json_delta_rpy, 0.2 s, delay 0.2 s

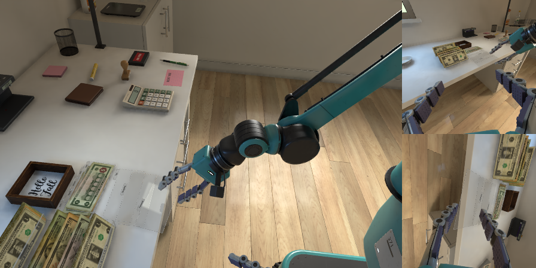R 706 -78 791, 66 9 -75, 76 -8 65, 56. L 596 171 866, 79 -51 -34, -49 -86 16, 116. Camera 627 342 1401, 4 -73 -69, -99 -10 5

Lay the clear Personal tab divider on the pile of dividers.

{"right": {"position": {"x": 8.4, "y": -0.9, "z": -2.4}, "rotation": {"roll": -0.2, "pitch": -1.4, "yaw": -0.4}}}
